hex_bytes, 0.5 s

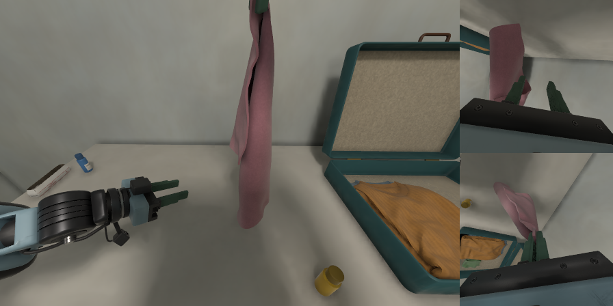R 45 -61 333, 0 91 42, -67 -31 67, 3. L -141 320 291, 70 35 62, -66 1 75, 44. Base. Head 0 34. Camera 522, 0 57 83, 100 0 0

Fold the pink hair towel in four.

800800800800800800FFF80080080080080080098D800800800800800
